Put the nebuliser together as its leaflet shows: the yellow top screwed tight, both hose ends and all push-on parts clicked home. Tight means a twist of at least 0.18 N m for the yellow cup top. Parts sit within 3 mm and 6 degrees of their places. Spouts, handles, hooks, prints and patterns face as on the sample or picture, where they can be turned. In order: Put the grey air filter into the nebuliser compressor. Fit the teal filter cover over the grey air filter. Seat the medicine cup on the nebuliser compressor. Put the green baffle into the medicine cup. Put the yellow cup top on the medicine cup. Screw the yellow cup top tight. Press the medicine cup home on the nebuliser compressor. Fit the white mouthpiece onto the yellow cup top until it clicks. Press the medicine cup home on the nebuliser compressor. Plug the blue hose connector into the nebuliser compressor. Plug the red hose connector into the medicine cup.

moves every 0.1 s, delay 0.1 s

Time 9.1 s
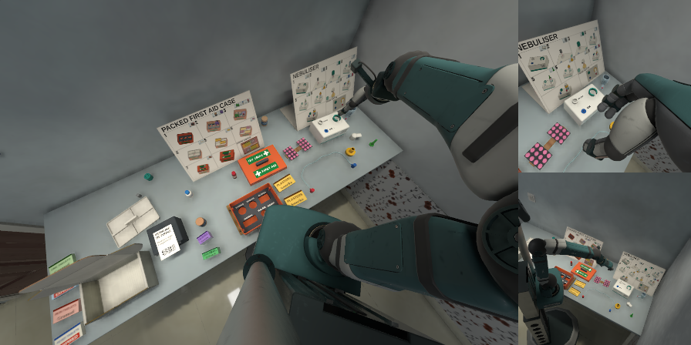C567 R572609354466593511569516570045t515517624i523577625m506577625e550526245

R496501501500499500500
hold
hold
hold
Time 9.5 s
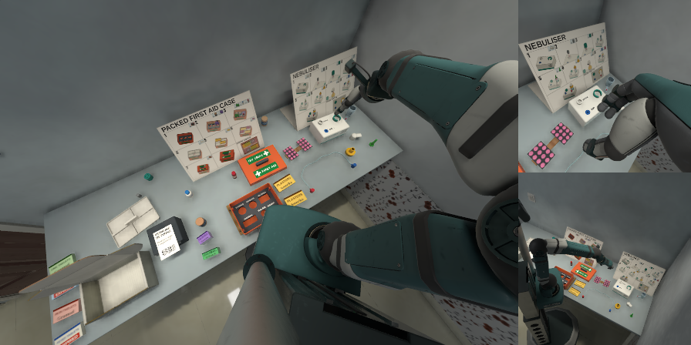C567 R570610355467594510567516573045t515517624i523577625m506577625e550526246

B500500505
B501500512
B501500522
B502500531
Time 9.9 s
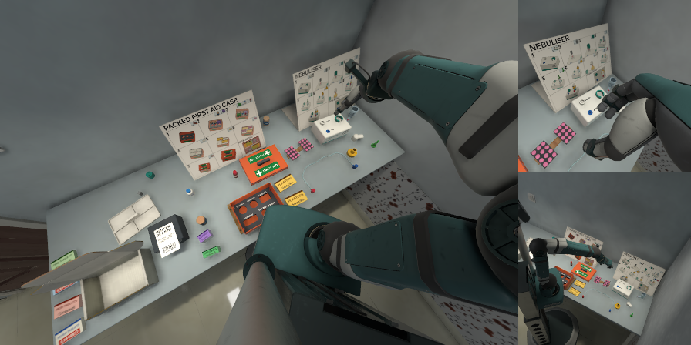C567 R570610355466594510567516573045t515517624i523577625m506577625e550526246

B503500540
R499500500 B503500547
B503500554
B503500561
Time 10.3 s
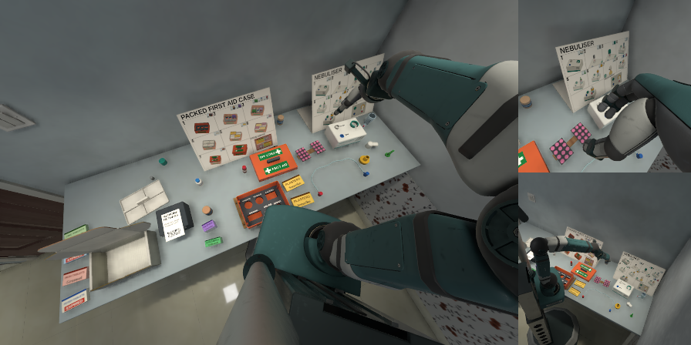C567 R570610355466594510567516573045t515517624i523577625m506577625e550526246

B504500567
B505500571
B505500576
B505500579
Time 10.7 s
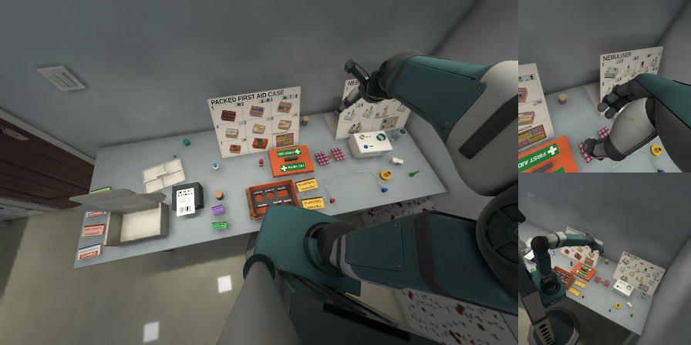C567 R570610355466594510567516573045t515517624i523577625m506577625e550526246

R499500500 B505500580
B505500582
B505500582
B505500581
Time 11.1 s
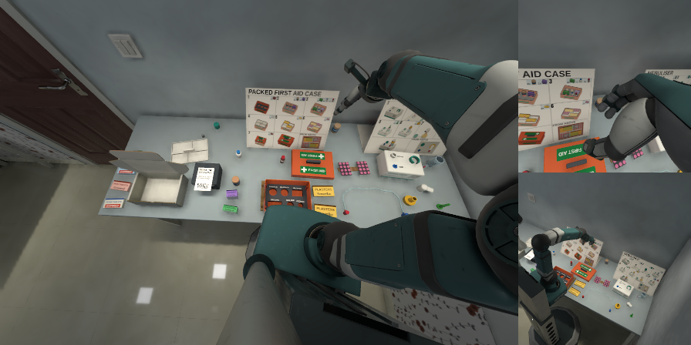C567 R570610355466594510567516573045t515517624i523577625m506577625e550526246

B505500580
B505500577
B504500573
B504500568
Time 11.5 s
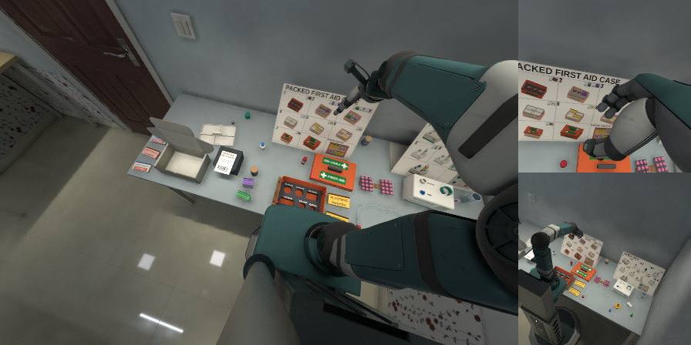C567 R570610355466594510567516573045t515517624i523577625m506577625e550526246

B504500562
B504500556
B503500548
R500499500 B503500540
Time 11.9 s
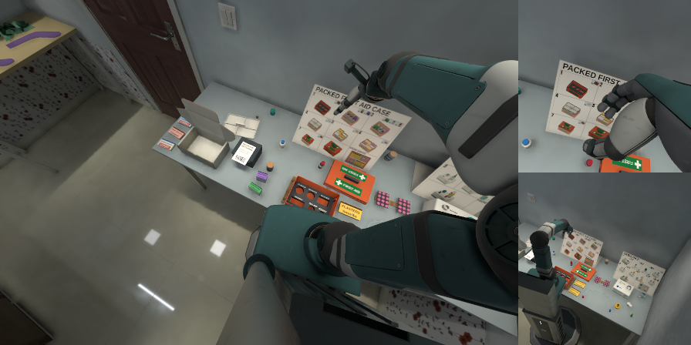C567 R570610355466594510567516573045t515517624i523577625m506577625e550526246

B502500532
R501500500 B501500524
B501500514
R501500499 B501500505
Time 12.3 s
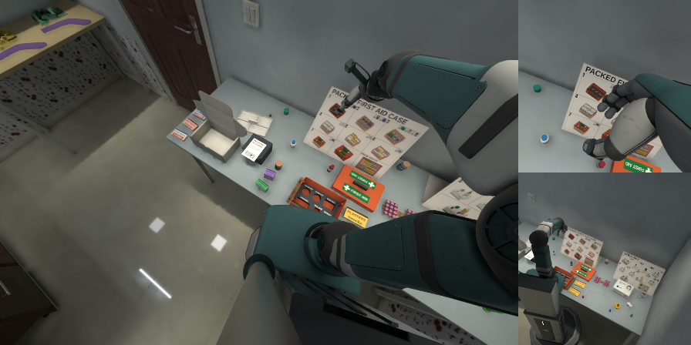C567 R570610355466594510567516573045t515517624i523577625m506577625e550526246

hold
hold
hold
R495500507500498500500t500505500i500495500m500496500
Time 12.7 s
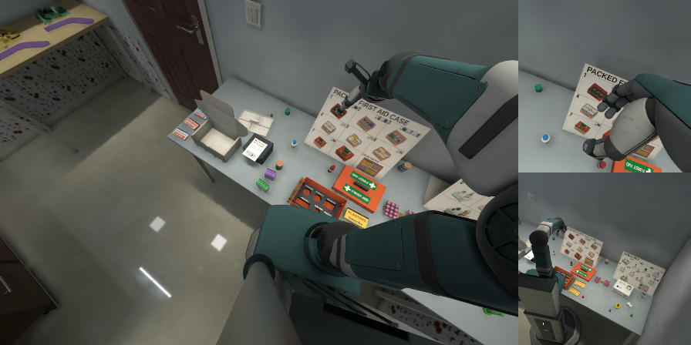C567 R570610355466594510567516572045t515517624i523577625m506577625e550526246

R489500516500495500500
R482500525500491498500t500505500i500495500m500496500
R477500530499487497500t500503500i500499500m500499500
R477500530499485495500t501516497i500493499m500493499
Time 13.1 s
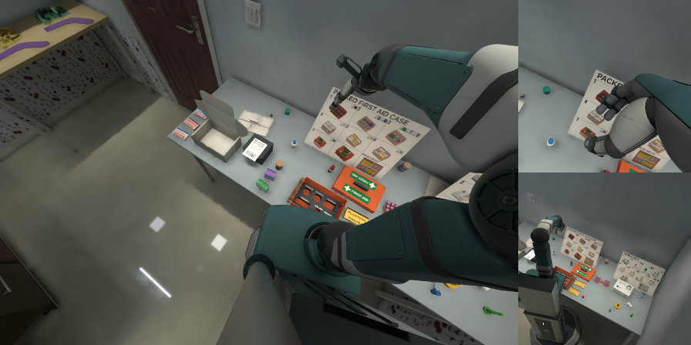C567 R565610363468594506560515579035t515522624i523572625m506572625e551526252

R478500529500484494500t500506499i500497500m500497500
R478499528500484494500t501517495i499490498m500491497
R477499527500483494500t499492502i500502501m500502501
R476500527500483493500
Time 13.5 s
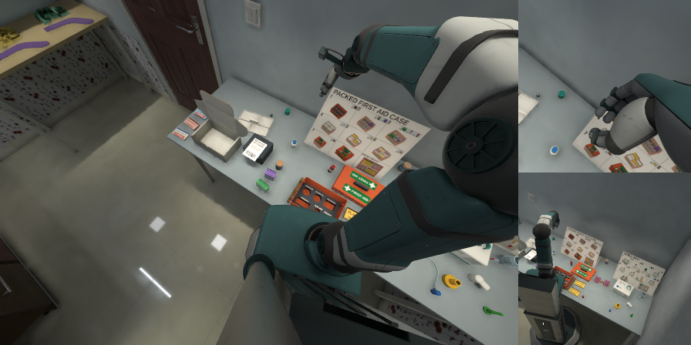C567 R556610375476597498541512591014t516536621i523564624m506565623e552527264

R477500527500484493500
R477500528500484493500
R477500528500484493500t500499500
R477500528501484493500
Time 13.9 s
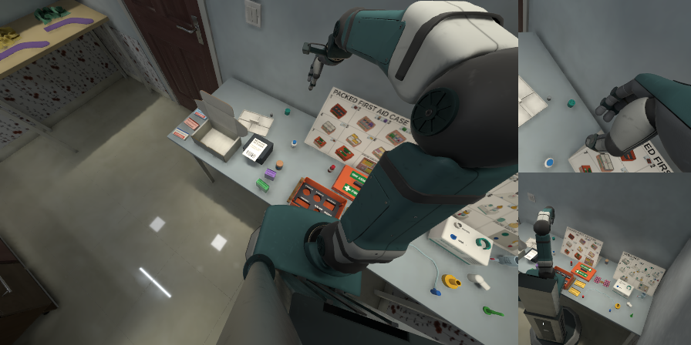C567 R547610387488599492518510598031t515523625i523570626m506570625e551530275

R476500528501484493500
R476500528501484493500
R476500528501484493500
R476500528501484493500
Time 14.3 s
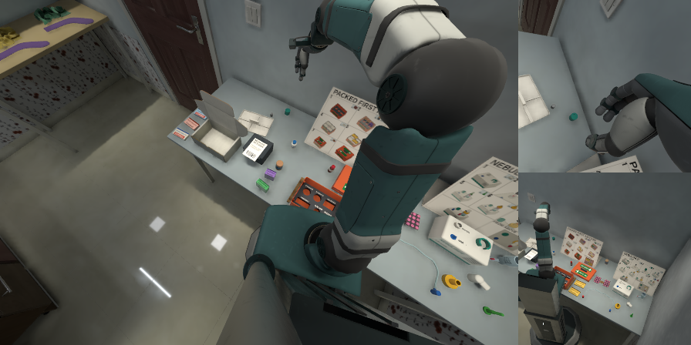C567 R538610399501600491494509599031t515524625i523570626m506570625e549535287

R476500528501484493500
R476500529501484493500
R476500529502484493500
R476502529502484493500
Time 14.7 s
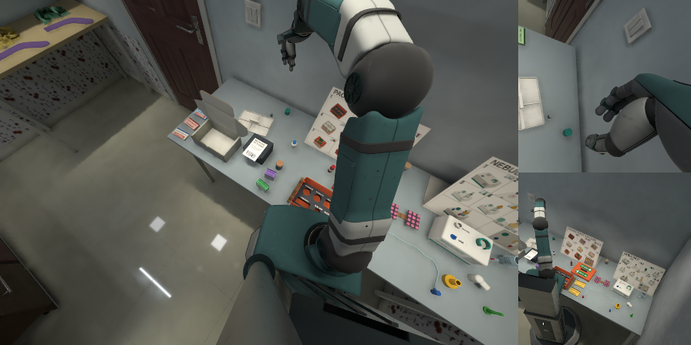C567 R528610412514599494471510595031t515524625i523570626m506570625e545543300

R476504528502484493500
R476512529502484493500
R477522528502485493500
R482535522501489495500
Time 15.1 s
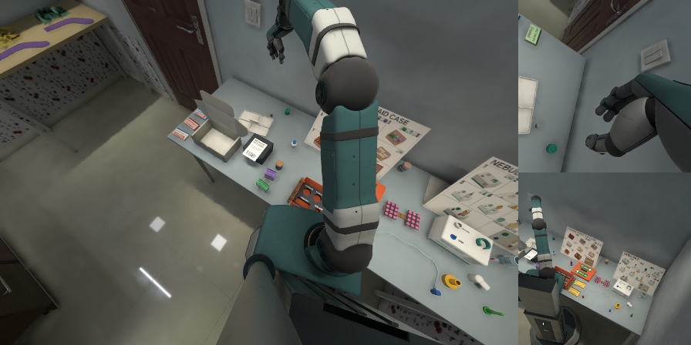C567 R518613425525597501450512586031t515524625i523570626m506570625e539556312

R488545514501492496500
R494550507
R498551502
R499552500
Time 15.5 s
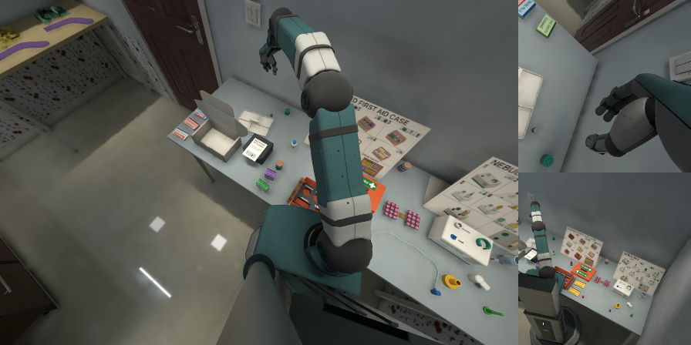C567 R514633430530595504443514581031t515524625i523570626m506570625e536567320

R500553499
R500552499
R500552500
R500553500
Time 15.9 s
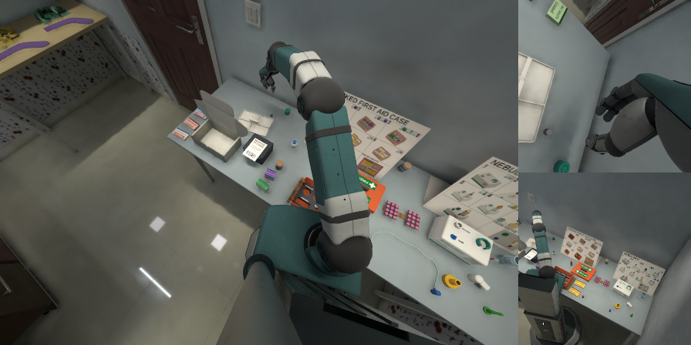C567 R514656430530595504443514581031t515524625i523570626m506570625e535573323

R500552500
R500548500
R500544500
R500534500
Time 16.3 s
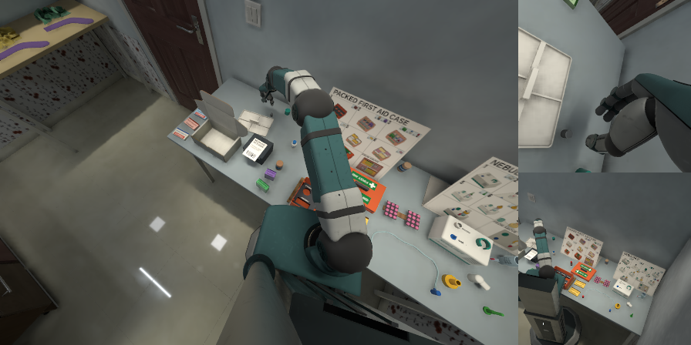C567 R514678430530595504443514581031t515524625i523570626m506570625e534584328

R499523500
R499511499
R500503499
hold
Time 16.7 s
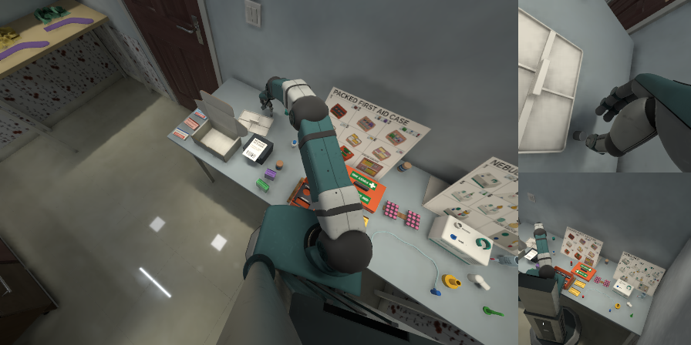C567 R514687430530595505443514581031t515524625i523570626m506570625e534591330

hold
R501500500500503502500t500502500i500498500m500499500
R502501501500506503500m500498500
R504502501500508505500
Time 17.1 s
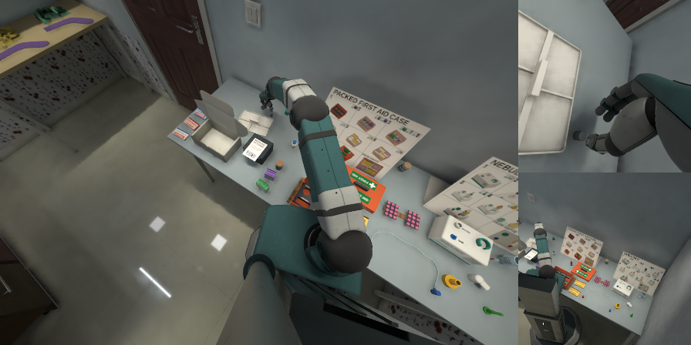C567 R514686430528596504445513582030t515525625i523569626m506570625e534591330

R505502500500510506500
R505502500500511506500
R505502501500510506500
R506502501499511506500
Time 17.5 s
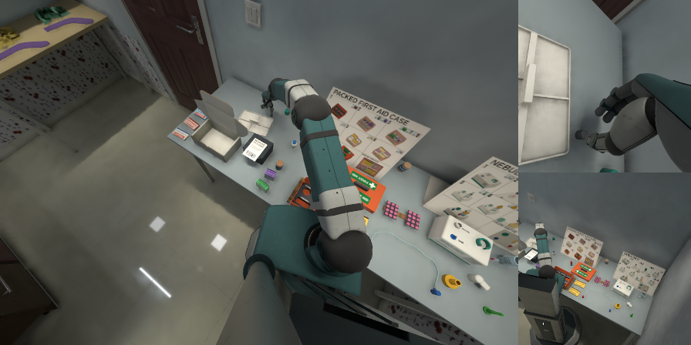C567 R516687430520598500457509590027t515526625i523568626m506568625e535590330

R506502501499511506500
R505502500500511506500
R505503500500511507500
R505503501500511507500
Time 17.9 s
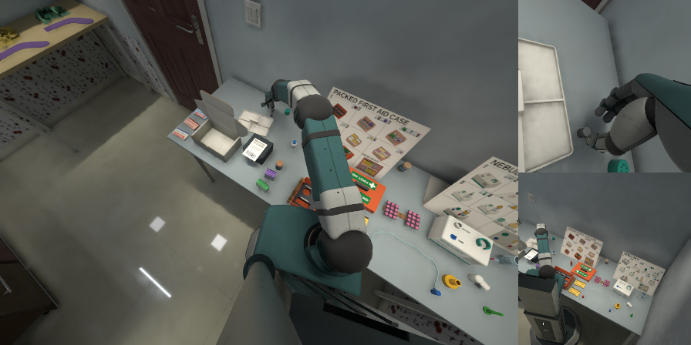C567 R518688430510599497471506596027t515526625i523568626m506568625e537590330

R505506501500510506500
R504514500500507505500
R503521500500505503500
R502521500
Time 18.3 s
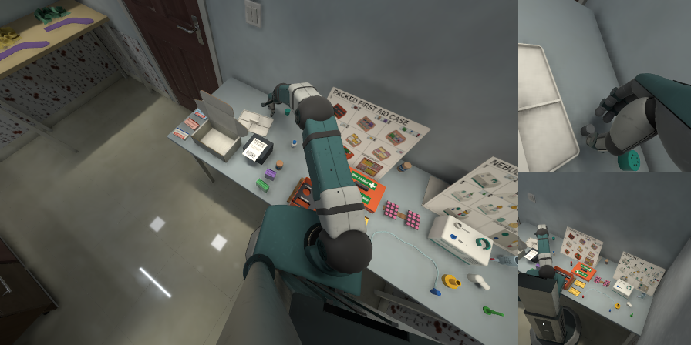C567 R519693431502600496484504599027t515526625i523568626m506568625e538592331

R501516500
R500508499
R500502500
hold
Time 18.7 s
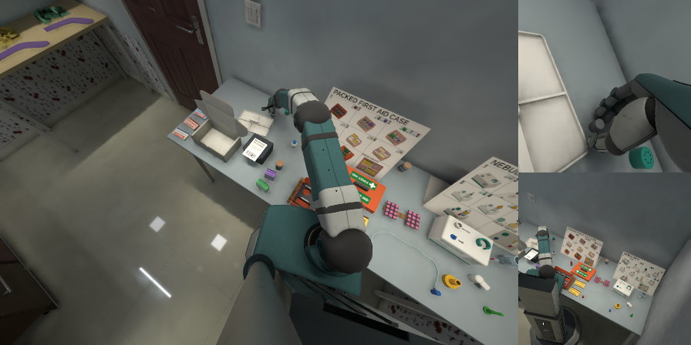C567 R519699431501600496485504599027t515526625i523568626m506568625e538597332

hold
Rt500505500i500494500m500495500
R500501501
Rt500505500i500493500m500495500
Rt500505500i500493500m500495500
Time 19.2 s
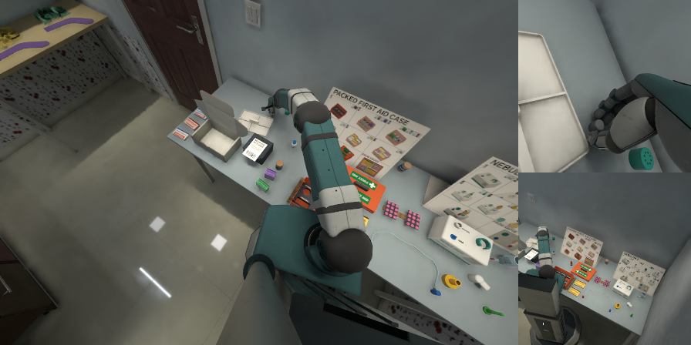C567 R519699431501600496485504599019t515529625i523563626m506564625e538597332

Rt500505500i500493500m500495500
Rt500506500i500493500m500495500
Rt500504500i500493500m500495500
R500500500t500505499i500497499m500498499
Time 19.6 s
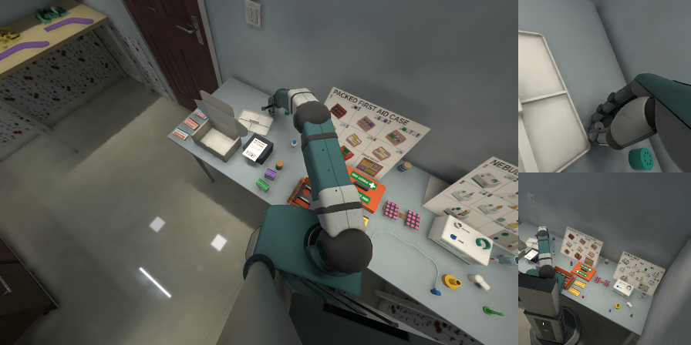C567 R519698431501600496485504599010t515533625i524555627m506559626e538597332

R500492499t501510497i499496498m500497498
R501482498t501515495i498495497m500495497
R502468493t501510497i499495498m500495498
R503460487i499495498m500495497
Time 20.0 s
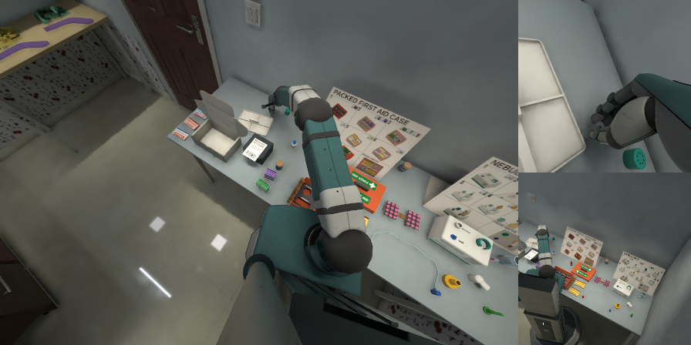C567 R519693430501600496485504599007t515535625i524555626m506559626e538594331

R505455482500501500500t501509497m500494497
R509455477t501511496i498494498
R518463472500502500500t501512496m500493497
R528474468499504500500t501513496
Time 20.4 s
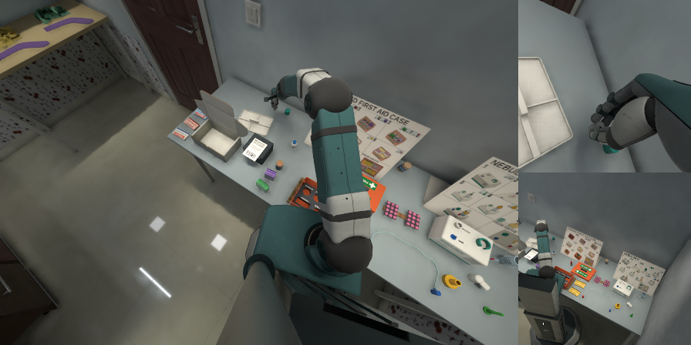C567 R523675422501600497486503599007t515535624i524554626m507559625e540574324

R535486466499506500500i498494497
R540495466499506500500m499493497
R542499466499507500500
R543500467499507500500
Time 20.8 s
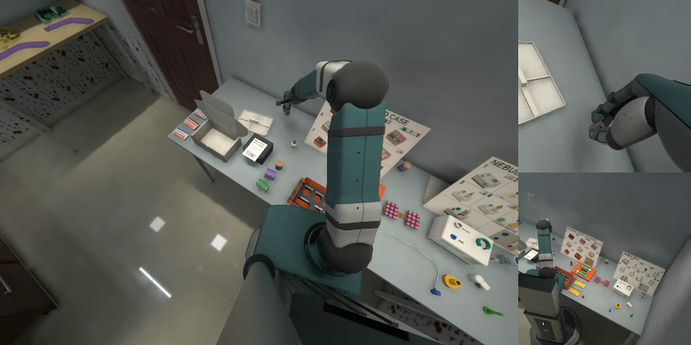C567 R538669407500600497494503600007t515535624i524554625m506559625e546558315

R543500467499508500500
R543501467500508500500
R543501466500508500500
R543500466499509500500
